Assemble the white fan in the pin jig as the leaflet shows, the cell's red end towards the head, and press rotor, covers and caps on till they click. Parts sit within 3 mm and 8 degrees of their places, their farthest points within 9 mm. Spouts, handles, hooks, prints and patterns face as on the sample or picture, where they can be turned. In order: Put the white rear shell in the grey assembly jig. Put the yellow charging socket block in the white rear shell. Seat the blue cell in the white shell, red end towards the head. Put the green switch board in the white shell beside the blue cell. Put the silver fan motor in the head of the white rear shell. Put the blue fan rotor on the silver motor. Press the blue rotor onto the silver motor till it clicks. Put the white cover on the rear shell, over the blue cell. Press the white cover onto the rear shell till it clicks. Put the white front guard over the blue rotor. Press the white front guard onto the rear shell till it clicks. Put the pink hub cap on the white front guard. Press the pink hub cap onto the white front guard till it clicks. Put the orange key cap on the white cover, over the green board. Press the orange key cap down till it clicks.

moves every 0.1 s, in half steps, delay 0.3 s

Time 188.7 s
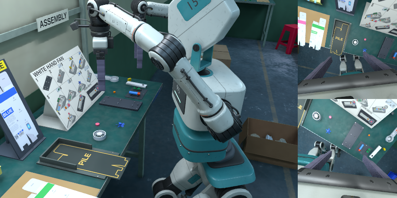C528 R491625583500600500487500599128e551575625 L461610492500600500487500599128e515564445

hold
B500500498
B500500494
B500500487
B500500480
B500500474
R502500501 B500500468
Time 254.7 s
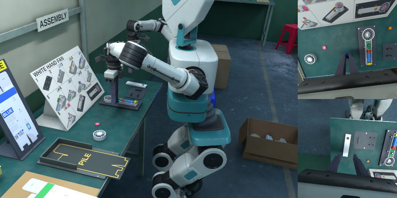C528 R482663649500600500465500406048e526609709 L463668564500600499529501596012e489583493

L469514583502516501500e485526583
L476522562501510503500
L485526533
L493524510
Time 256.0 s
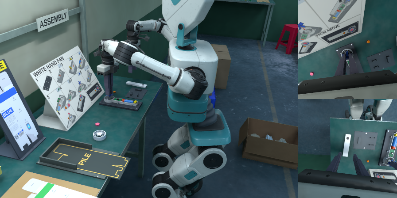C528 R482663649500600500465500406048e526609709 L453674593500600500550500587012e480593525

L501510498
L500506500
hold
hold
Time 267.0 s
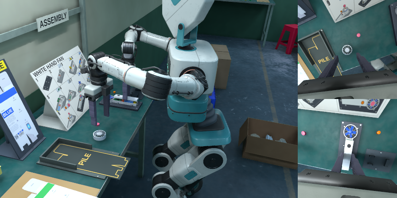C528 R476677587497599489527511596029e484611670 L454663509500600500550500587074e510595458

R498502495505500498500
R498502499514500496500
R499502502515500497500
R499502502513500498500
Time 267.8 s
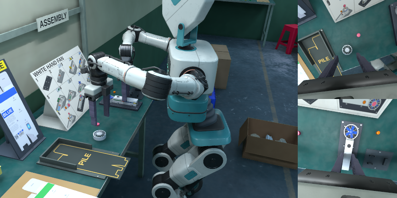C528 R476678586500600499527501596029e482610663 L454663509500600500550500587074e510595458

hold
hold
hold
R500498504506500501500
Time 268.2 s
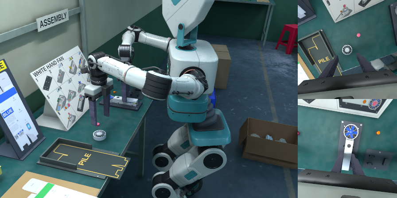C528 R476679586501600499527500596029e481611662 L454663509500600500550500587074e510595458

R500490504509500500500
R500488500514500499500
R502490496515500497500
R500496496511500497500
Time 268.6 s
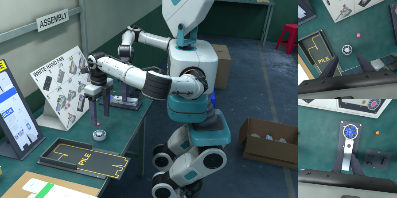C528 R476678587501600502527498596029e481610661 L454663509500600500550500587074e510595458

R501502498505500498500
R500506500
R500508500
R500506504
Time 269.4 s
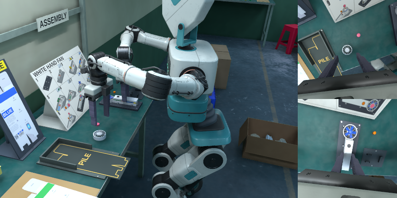C528 R476678587503599511527488596029e480608654 L454663509500600500550500587074e510595458

R499504502489500503500
R499508502495500502500
R499510502
hold
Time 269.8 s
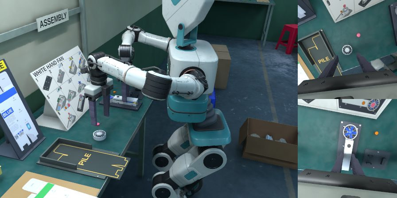C528 R476678587500600502527498596029e481610660 L454663509500600500550500587074e510595458

hold
R501498503497500501500
R503490504494500503500
R503488504488500505500
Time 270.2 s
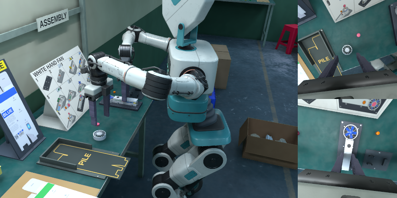C528 R476679587500600499527501596029e481611662 L454663509500600500550500587074e510595458

R504490502486500504500
R504498502487500502500
R502502501
R500506500
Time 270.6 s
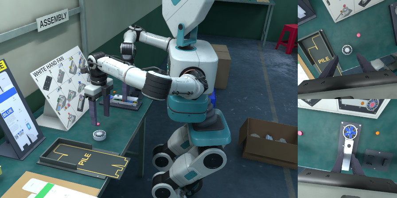C528 R476677588498600493526508596029e483611666 L454663509500600500550500587074e510595458

R499508497500500500500
R498506495
R498502495
R497500496507500499500
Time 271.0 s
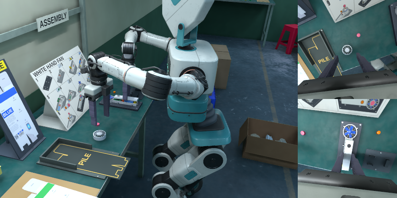C528 R476678588497599489526512596029e484612670 L454663509500600500550500587074e510595458

R498502499514500496500
R498502499516500495500
R499502502513500498500
R498506504507500499500
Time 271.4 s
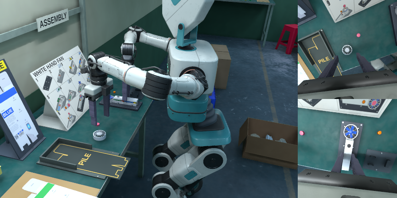C528 R476678587498600492526508596029e483612668 L454663509500600500550500587074e510595458

R499508502
R499508502
hold
hold
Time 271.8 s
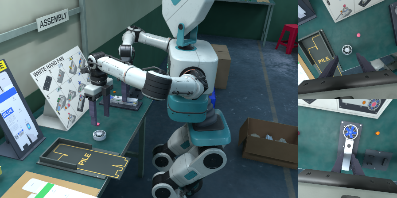C528 R476679587500600500527500596029e481611662 L454663509500600500550500587074e510595458

R499500502
R500494500502500505500e501488498
R503490499495500509500e506486510
R504490500488500509500
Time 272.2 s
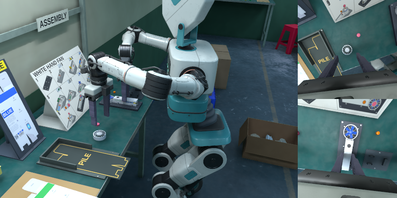C528 R476679587500600499527501596029e481611662 L454663509500600500550500587074e510595458

R504492502481500510500
R504496502482500508500
R502498501488500505500
hold
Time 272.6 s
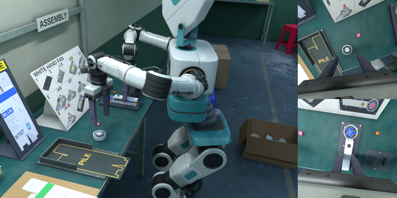C528 R476677587494600494526508596029e483609665 L454663509500600500550500587074e510595458

hold
R500506500
R498510499
R497506496
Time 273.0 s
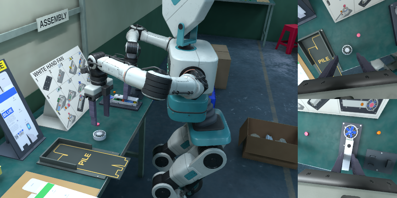C528 R477676587491599486526516595029e485611672 L454663509500600500550500587074e510595458

R498502495
R497502496508502498500
R498504499519502494500
R498504499520500493500
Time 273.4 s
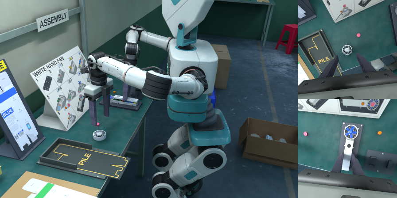C528 R476678587491599487526515595029e485612671 L454663509500600500550500587074e510595458

R499504502516500495500
R498506504509500496500
R499506502
R499506502
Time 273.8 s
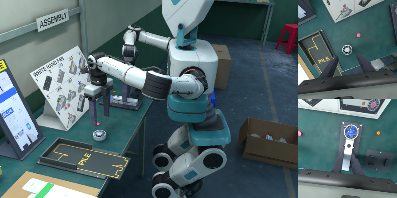C528 R476679586495600499527503596029e482610663 L454663509500600500550500587074e510595458

hold
hold
R500502500
R502502501500500500510
R503502499500500500508
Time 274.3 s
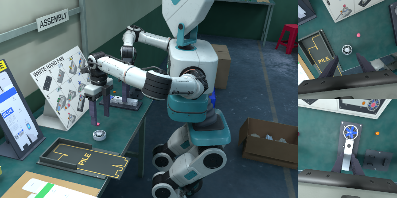C528 R476679587496600501527500596029e481610661 L454663509500600500550500587074e510595458

hold
R500502500
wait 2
R500498500
R500494500499500497500
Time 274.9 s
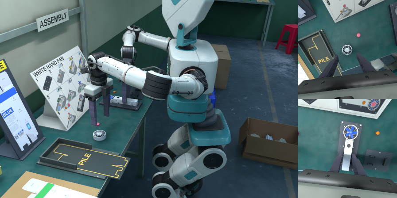C528 R476680587496600501527500596037e481610661 L454663509500600500550500587074e510595458

R500488500498500495500
R500486500
R500486500499500497500
hold
hold
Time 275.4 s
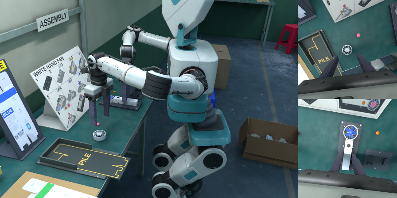C528 R476678587498600501527500596037e481610661 L454663509500600500550500587074e510595458

hold
R500500500500500500475
hold
hold
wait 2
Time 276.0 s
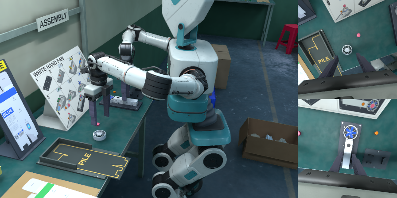C528 R476676587500600500527500596037e481609662 L454663509500600500550500587074e510595458

hold
R500504500
R500508500
R500514500
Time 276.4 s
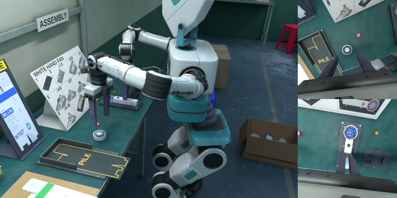C528 R476676587500600500527500596012e481609662 L454663509500600500550500587074e510595458

R500520500
R500526500
R502534501
R502538501
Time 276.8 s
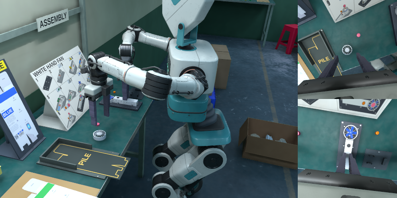C528 R476678587499600500527500596012e481610662 L455663509500600500550500587074e510595458

hold
hold
R502524501 L495512502
R501506503 L494526503
R501472507 L493544505
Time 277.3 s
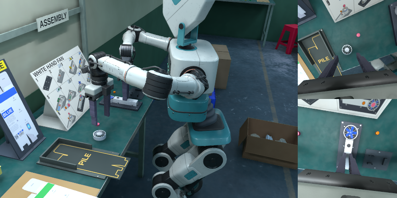C528 R476678587499600500527501596012e481610662 L455663509499600500550500587074e510595458

R502436522500500500518e515464519 L493554508
R501432553e527464551 L497546505
R502454585e539484580 L499530502500500500500
R502476601e548500592 L500516500
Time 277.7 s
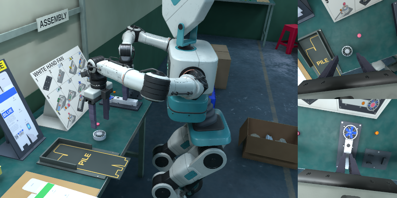C528 R476676587500600500527500596012e481609662 L454669510500600500550500587074e508597458

R504490607e555510591
R504494607e562516588 L500500500
R503496608e567518582
R503498608e573520576
